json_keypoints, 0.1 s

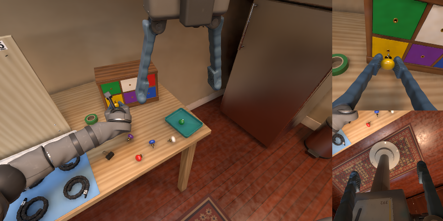R 327 -94 1255, 0 0 -100, 5 -100 0, 124. L 737 94 879, 89 14 -43, 15 -99 1, 23. Camera 100 -18 1430, 70 -16 -70, -22 -98 0
{"right": {"points": [327.1, -93.9, 1374.7, 323.7, -21.9, 1254.7, 330.5, -165.8, 1254.7]}, "left": {"points": [630.3, 78.0, 930.3, 740.8, 73.1, 879.1, 734.2, 115.5, 878.8]}}

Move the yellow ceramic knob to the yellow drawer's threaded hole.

{"right": {"points": [327.0, -93.9, 1374.8, 323.6, -21.9, 1254.8, 330.4, -165.8, 1254.7]}, "left": {"points": [635.0, 79.2, 922.2, 744.4, 78.9, 870.1, 739.3, 111.8, 869.9]}}
